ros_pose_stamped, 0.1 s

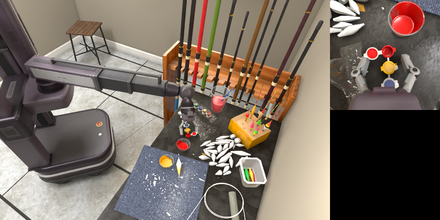R 693 -509 10, -11 -67 -74, -99 17 0, 60. Camera 428 -1068 841, 17 65 -74, 97 -26 -1
pose: {position: {x: 0.6932, y: -0.5085, z: 0.0102}, orientation: {x: 0.601, y: -0.712, z: 0.234, w: 0.277}}
gripper: {position: 0.0605}

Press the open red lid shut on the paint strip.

pose: {position: {x: 0.6927, y: -0.5104, z: 0.0131}, orientation: {x: 0.599, y: -0.710, z: 0.239, w: 0.284}}
